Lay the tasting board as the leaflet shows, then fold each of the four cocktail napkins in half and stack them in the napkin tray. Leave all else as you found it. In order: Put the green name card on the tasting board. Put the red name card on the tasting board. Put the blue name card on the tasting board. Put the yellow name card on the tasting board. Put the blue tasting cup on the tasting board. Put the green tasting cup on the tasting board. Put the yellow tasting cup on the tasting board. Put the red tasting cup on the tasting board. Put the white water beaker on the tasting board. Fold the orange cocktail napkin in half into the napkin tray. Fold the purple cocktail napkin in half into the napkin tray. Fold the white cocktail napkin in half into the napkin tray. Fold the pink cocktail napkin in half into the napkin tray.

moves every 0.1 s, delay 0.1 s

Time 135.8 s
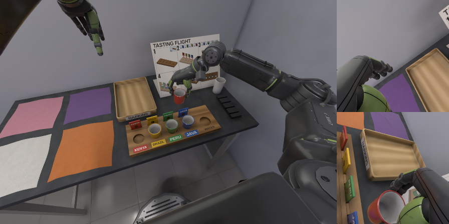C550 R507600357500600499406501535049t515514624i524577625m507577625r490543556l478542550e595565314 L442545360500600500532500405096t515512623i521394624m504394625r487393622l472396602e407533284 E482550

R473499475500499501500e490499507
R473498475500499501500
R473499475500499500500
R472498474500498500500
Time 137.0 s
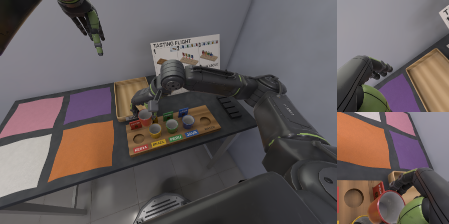C550 R472601325500600500404500529049t515514624i524577625m507577625r490543556l478542550e570568326 L442545360500600500532500405096t515512623i521394624m504394625r487393622l472396602e407533284 E482550

R476509480e475505505
R480516484
R489520491
R497521496
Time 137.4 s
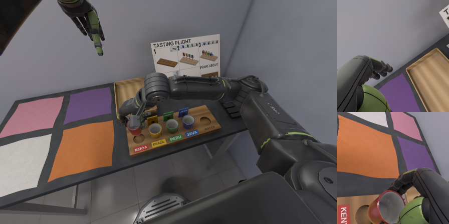C550 R464607319500600499404500529049t515514624i524577625m507577625r490543556l478542550e561571327 L442545360500600500532500405096t515512623i521394624m504394625r487393622l472396602e407533284 E482550

R501518499
R501513499
R500506499
R500501499
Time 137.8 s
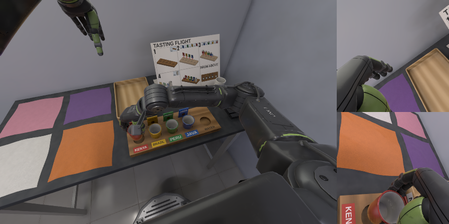C550 R464613319500600499404500529049t515514624i524577625m507577625r490543556l478542550e562575326 L442545360500600500532500405096t515512623i521394624m504394625r487393622l472396602e407533284 E482550

hold
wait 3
R501499499
hold
R501499499
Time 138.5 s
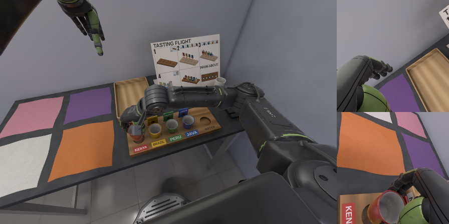C550 R464614319500600499404500529049t515514624i524577625m507577625r490543556l478542550e562575326 L442545360500600500532500405096t515512623i521394624m504394625r487393622l472396602e407533284 E482550

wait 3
R500500499
R500502500
R501505500
R501506499
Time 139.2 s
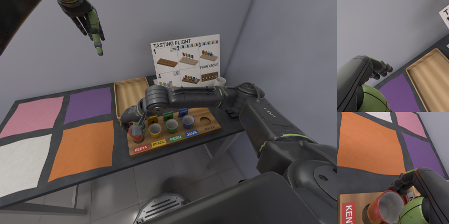C550 R464615319500600499404500529049t515514624i524577625m507577625r490543556l478542550e563576325 L442545360500600500532500405096t515512623i521394624m504394625r487393622l472396602e407533284 E482550

R501506499
R501506499
R501506499
R500506499
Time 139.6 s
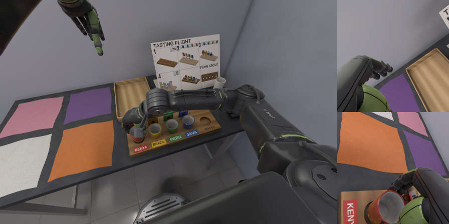C550 R464618319500600499404500529049t515514624i524577625m507577625r490543556l478542550e563577325 L442545360500600500532500405096t515512623i521394624m504394625r487393622l472396602e407533284 E482550

R500506499
R500506499
R500505499
R500504499
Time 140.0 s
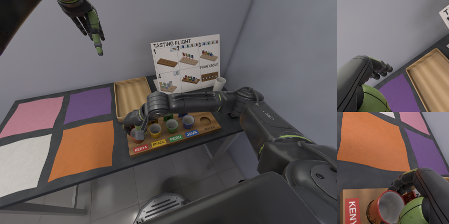C550 R464621319500600499404500529049t515514624i524577625m507577625r490543556l478542550e563579324 L442545361500600500532500405096t515512623i521394624m504394625r487393622l472396602e407533284 E482550

R500503499
R500502499
hold
hold
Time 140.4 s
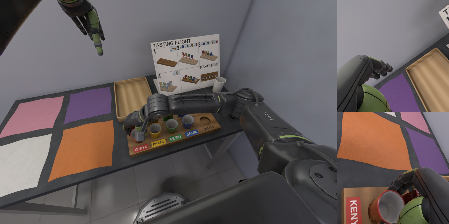C550 R464623319500600499404500529049t515514624i524577625m507577625r490543556l478542550e563580324 L442545361500600500532500405096t515512623i521394624m504394625r487393622l472396602e407533284 E482550

Rt500507500i500497500m500497500
Rt500499500i500499500m500499500
Rt500498500i500502500m500502500
Rt500496500i500504500m500504500
Rt500493500i500510500m500510500r500499502l500499501
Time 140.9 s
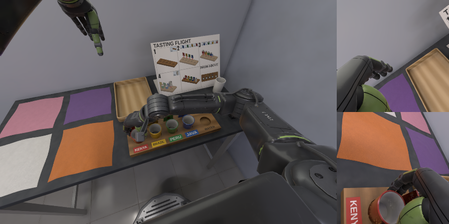C550 R464623319500600499404500529052t515511625i524579626m507578626r490543556l478542550e563580324 L442545361500600500532500405096t515512623i521394624m504394625r487393622l472396602e407533284 E482550

R500498499t500494500i500508500m500508500r500496504l501498505
Rt500498500r500499505l500499504
Ri499501500r500499503l501498504
Rr500501505l501499504
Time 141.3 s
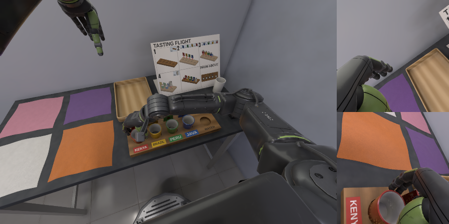C550 R464623319500600499404500529066t515506625i524587626m507587626r490541560l478540555e563580324 L442545361500600500532500405096t515512623i521394624m504394625r487393622l472396602e407533284 E482550

Rl501499504
hold
Rr500500502
Rl500500501
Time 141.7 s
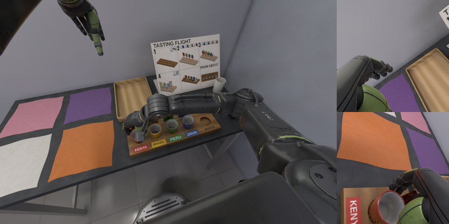C550 R464622319500600499404500529065t515507625i523587626m507587626r490540566l479539559e563580324 L442545361500600500532500405096t515512623i521394624m504394625r487393622l472396602e407533284 E482550

Rr500499501
Rr500499501
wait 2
R500490499
R501480499
R502472500
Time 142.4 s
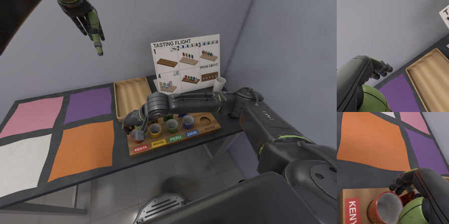C550 R464618319500600500404500529065t515507625i523587626m507587626r490540566l479539560e563578324 L442545361500600500532500405096t515512623i521394624m504394625r487393622l472396602e407533284 E482550

R504469502t500496500i500504500m500504500
R511475507500502500500
R519484514500505500500
R526491519500507500500e525490496
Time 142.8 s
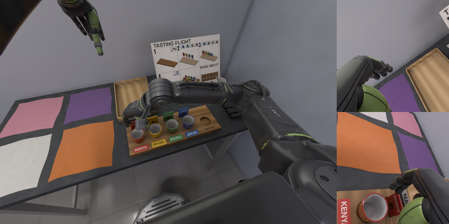C550 R469608323500600500405500532072t515503625i523591626m507591626r490540566l479539560e568572325 L442545361500600500532500405096t515512623i521394624m504394625r487393622l472396602e407533284 E482550

R530495521500507500500
R531498521500507500500
R531498522500507499500
R530497522500507499500
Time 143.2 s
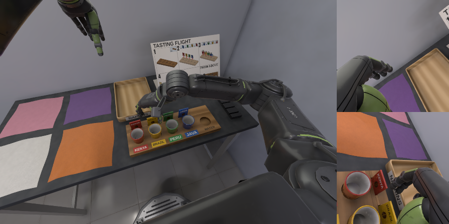C550 R482607333500600499410500543073t515503625i523591626m507591626r490540566l479539560e580569322 L442545361500600500532500405096t515512623i521394624m504394625r487393622l472396602e407533284 E482550

R529497522500507500500
R530498522500507500500
R530498522500506500500
R530497522501507500500
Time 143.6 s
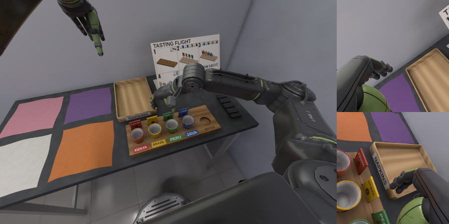C550 R496606343500600499414500552073t515503625i523591626m507591626r490540566l479539560e591567316 L442545361500600500532500405096t515512623i521394624m504394625r487393622l472396602e407533284 E482550

R530497522500507500500
R530497522500507499500
R530497522500507499500e515492490
R529497521500507500500e514492490
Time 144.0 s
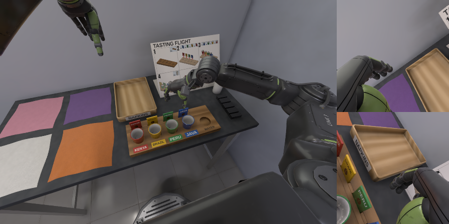C550 R509606354500600499421501561073t515503625i523591626m507591626r490540566l479539560e599565311 L442545361500600500532500405096t515512623i521394624m504394625r487393622l472396602e407533284 E482550

R529497521501507500500
R529497521501507500500
R530497521500507500500
R530497522500507500500
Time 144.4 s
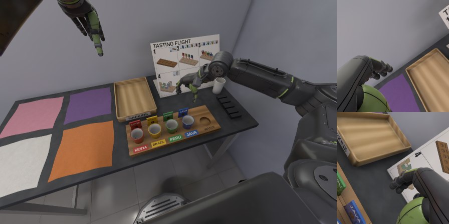C550 R523605364500600500428500569073t515503625i523591626m507591626r490540566l479539560e604563306 L442545361500600500532500405096t515512623i521394624m504394625r487393622l472396602e406533284 E482550

R529497522500507500500
R529497521500507499500
R529497521500506499500
R530496521501506500500
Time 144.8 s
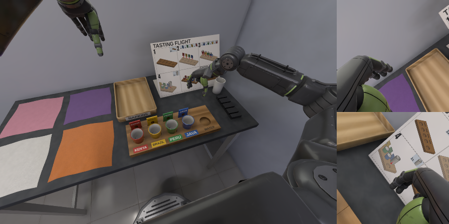C550 R536605374500600499435501576073t515503625i523591626m507591626r490540566l479539560e607562304 L442545361500600500532500405096t515512623i521394624m504394625r487393622l472396602e406533284 E482550

R530496521501507500500
R530497522500507500500
R529497522500507500500
R528497521501507499500
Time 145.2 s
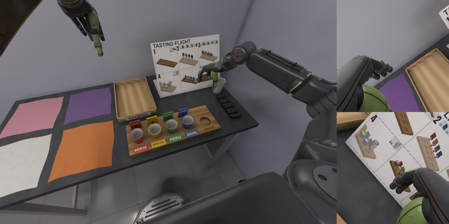C550 R549604385500600499444501583073t515503625i523591626m507591626r490540566l479539560e607561303 L442545361500600500532500405096t515512623i521394624m504394625r487393622l472396602e406533284 E482550

R528497521501507499500e497497504
R529497521500507500500e496496505
R529497521500507500500
R528502521500506500500
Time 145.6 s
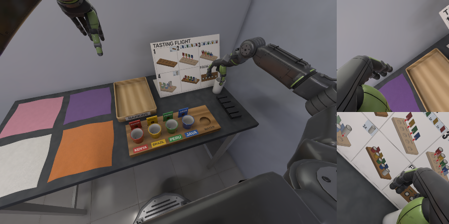C550 R563603395500600499453501588073t515503625i523591626m507591626r490540566l479539560e606560305 L442545360500600500532500405096t515512623i521394624m504394625r487393622l472396602e406533284 E482550

R526506521501504500500
R521510519
R516510515
R512509512
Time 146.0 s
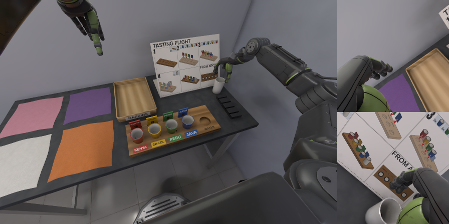C550 R573607404500600500456500590073t515503625i523591626m507591626r490540566l479539560e601562309 L442545360500600500532500405096t515512623i521394624m504394625r487393622l472396602e406533284 E482550

R507506508
R503502503
hold
R500498498
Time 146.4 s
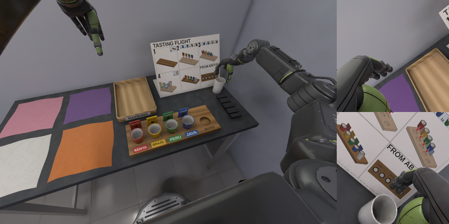C550 R575609406500600500456500590073t515503625i523591626m507591626r490540566l479539560e599563311 L442545360500600500532500405096t515512623i521394624m504394625r487393622l472396602e406533284 E482550

hold
hold
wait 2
R498498498
hold
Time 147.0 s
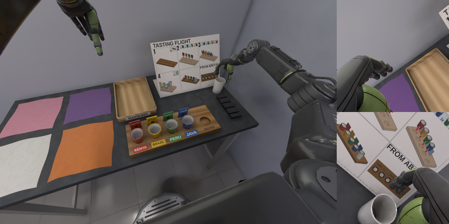C550 R575609406500600500456500590073t515503625i523591626m507591626r490540566l479539560e599563311 L442545360500600500532500405096t515512623i521394624m504394625r487393622l472396602e406533284 E482550

hold
hold
R500501498
R500504499
R500507499
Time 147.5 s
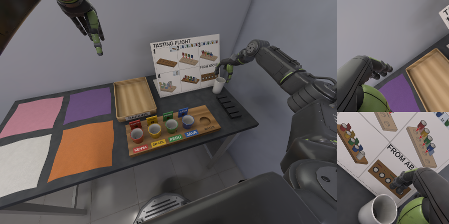C550 R575610406500600500456500590073t515503625i523591626m507591626r490540566l479539560e599563311 L442545360500600500532500405096t515512623i521394624m504394625r487393622l472396602e406533284 E482550

R499509499
R499509499
R499509499
R499508498
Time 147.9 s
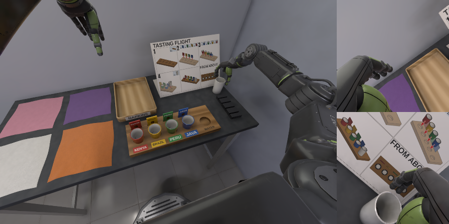C550 R575615407500600500456500590073t515503625i523591626m507591626r490540566l479539560e598565311 L442545360500600500532500405096t515512623i521394624m504394625r487393622l472396602e406533284 E482550

R499507498
R499505498
R499503498
hold
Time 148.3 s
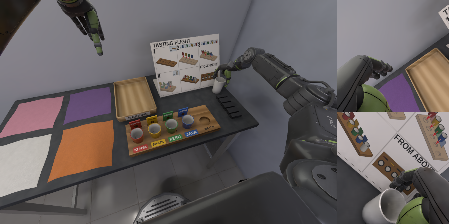C550 R575618407500600500456500590073t515503625i523591626m507591626r490540566l479539560e598566311 L442545360500600500532500405096t515512623i521394624m504394625r487393622l472396602e406533284 E482550

hold
R499498499
hold
Rt500505500i500495500m500494500
Rt500511500i500489500m500488500
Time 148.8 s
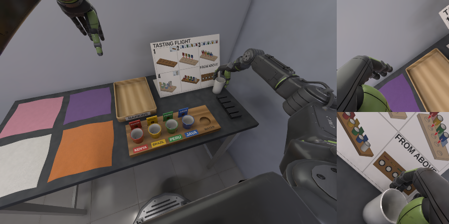C550 R575618407500600500456500590073t515503625i523591626m507591626r490540566l479539560e598566311 L442545360500600500532500405096t515512623i521394624m504394625r487393622l472396602e406533284 E482550

Ri500489500m500488500
Rt500510500i500489500m500488500
Rt500509500i500495500m500502500
Rt500500499i500500499m500499499
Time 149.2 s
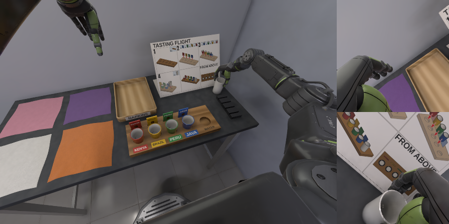C550 R575618407500600500456500590052t515512625i524579626m507579626r490540566l479539560e598566311 L442545360500600500532500405096t515512623i521394624m504394625r487393622l472396602e406533284 E482550

Rt501506499i500498499m499496498r500500499l500500499
Rt501510499i499493499m499490498r500500497l501500497
Rt501513499
Rt501515498i499492499m500491498r500500497l501501497
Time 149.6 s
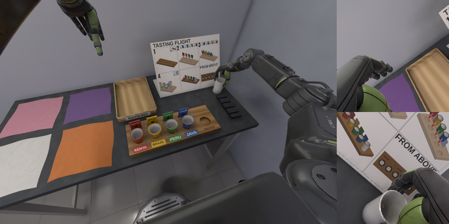C550 R575618407500600500456500590051t515513624i523578625m506578625r490540564l479539558e598566311 L442545360500600500532500405096t515512623i521394624m504394625r487393622l472396602e406533284 E482550

Rr500500497l501500497
Rt500515498
Rr500500497l500500498
hold
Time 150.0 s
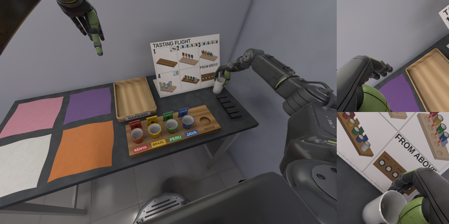C550 R575618407500600500456500590050t515513624i523578625m506578625r491540560l479539554e598566311 L442545360500600500532500405096t515512623i521394624m504394625r487393622l472396602e406533284 E482550

Rr499500497l500501498
R499497498
R499490498
R499481497r500501499l500501499
R496475492
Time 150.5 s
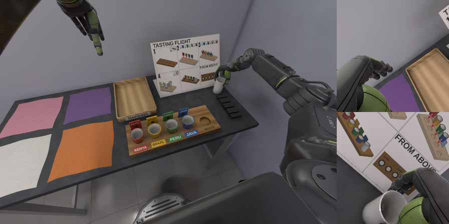C550 R575616406500600500456500590050t515513624i523578625m506578625r490540558l479540552e599565310 L442545360500600500532500405096t515512623i521394624m504394625r487393622l472396602e406533284 E482550

R493472485
R490474479r500501499l500501499
R488479474
R487486471e516492485
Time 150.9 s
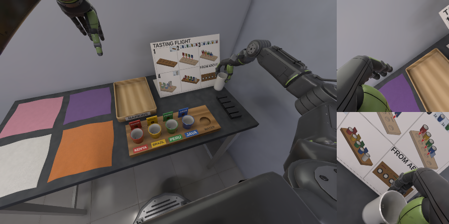C550 R571606400500600500456500590050t515513624i523578625m506578625r490541557l478541551e606561305 L442545360500600500532500405096t515512623i521394624m504394625r487393622l472396602e406533284 E482550

R485491469t499515498r500502499e515492485
R484495469e514494484
R483498468
R483498468
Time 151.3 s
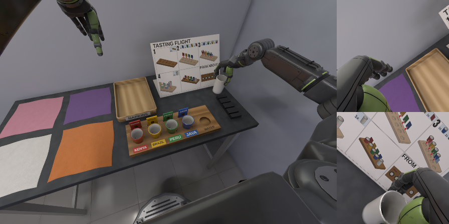C550 R565603387500600500456500590050t514513624i523578625m506578625r490543556l478542551e613558297 L442545360500600500532500405096t515512623i521394624m504394625r487393622l472396602e406533284 E482550

R484498467
R484498467
R484498468
R483499468
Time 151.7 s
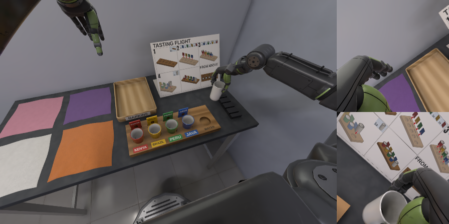C550 R558603372500600500456500590050t514513624i523578625m506578625r490543556l478542551e617556290 L442545361500600500532500405096t515512623i521394624m504394625r487393622l472396602e406533284 E482550

R483499468
R484499468
R484498468
R484498468
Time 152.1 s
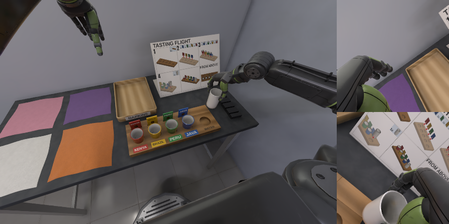C550 R551603359500600500456500590050t514513624i523578625m506578625r490543556l478542551e620554285 L442545361500600500532500405096t515512623i521394624m504394625r487393622l472396602e406533284 E482550

R484499468
R486502473
R489504479
R493507487
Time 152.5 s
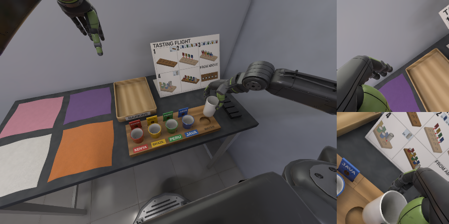C550 R545604347500600500456500590050t514513624i523578625m506578625r490543556l478542551e621554283 L442545361500600500532500405096t515512623i521394624m504394625r487393622l472396602e406533285 E482550

R495508492
R497505496
hold
Rt501515499m500492499
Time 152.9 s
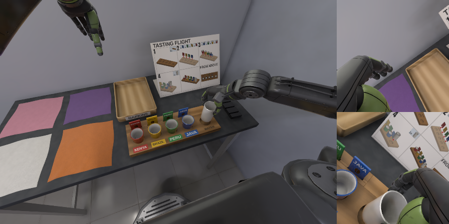C550 R543607344500600499456500590050t514513624i523578625m506578625r490543556l478542551e621554283 L442545361500600500532500405096t515512623i521394624m504394625r487393622l472396602e406533284 E482550

hold
hold
R499500499
R499502499
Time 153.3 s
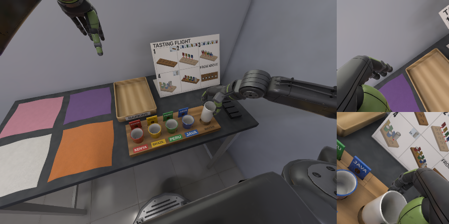C550 R543607344500600499456500590050t514513625i523578625m506578626r490543556l478542551e621554283 L442545361500600500532500405096t515512623i521394624m504394625r487393622l472396602e406533284 E482550

R500504498
R500505498
R500506498
R499506499
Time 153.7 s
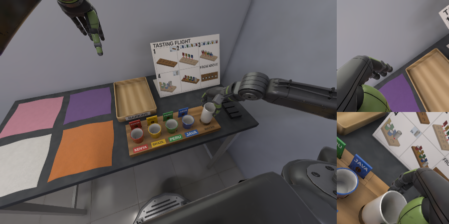C550 R543609344500600499456500590050t514513625i523578625m506578626r490543556l478542551e621554283 L442545361500600500532500405096t515512623i521394624m504394625r487393622l472396602e406533284 E482550

R499505499
R499505499501500499500
R499506499
R499505498
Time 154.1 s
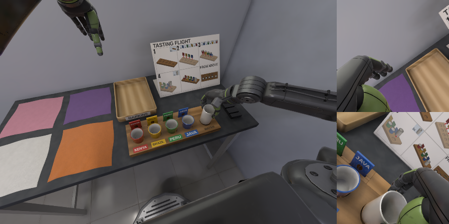C550 R543612344500600500456500590050t514513625i523578625m506578626r490543556l478542551e621555284 L442545361500600500532500405096t515512623i521394624m504394625r487393622l472396602e406533284 E482550

R500504498
R500503499
R499503499
R499502499
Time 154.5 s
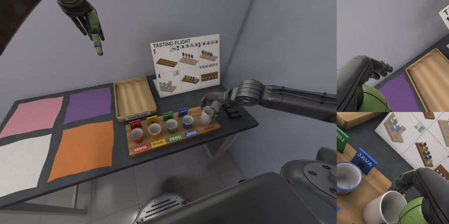C550 R544615344500600500456500590050t514513625i523578625m506578626r490543556l478542551e621555284 L442545361500600500532500405096t515512623i521394624m504394625r487393622l472396602e406533284 E482550

hold
Rt502515498
hold
hold
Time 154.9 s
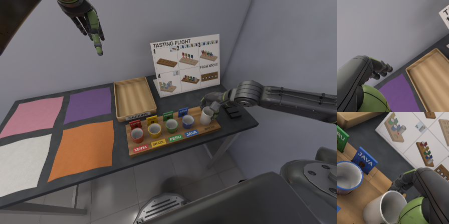C550 R543615344500600500456500590050t515513625i523578625m506578626r490543556l478542551e621556284 L442545361500600500532500405096t515512623i521394624m504394625r487393622l472396602e406533285 E482550

Rt500508499i500496500m500496499
Rt499500500i500499500m500499500
R499498498t499498500i500502500m500502500
Rt499496500i500504500m500504500
